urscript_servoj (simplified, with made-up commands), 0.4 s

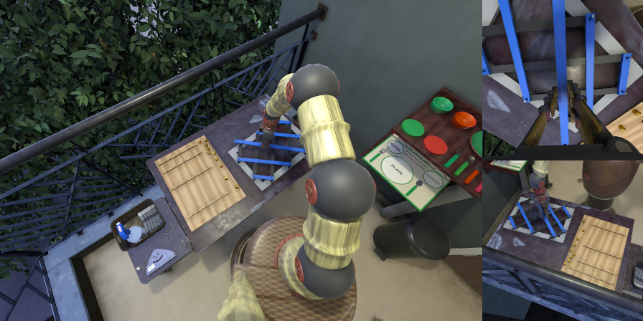R joints -12 37 37 78 2 27 -77, 611 123 711, -1 1 -100, -100 5 1, 20. Torso joints 213. Base. Camera 41 199 1682, 42 4 -91, 10 -99 0
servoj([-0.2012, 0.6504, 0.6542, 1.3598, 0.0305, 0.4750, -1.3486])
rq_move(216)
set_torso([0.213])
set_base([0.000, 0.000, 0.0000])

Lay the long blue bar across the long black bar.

servoj([-0.1597, 0.7065, 0.6467, 1.3113, 0.0082, 0.4683, -1.4139])
rq_move(230)
set_base([0.000, 0.000, -0.0001])
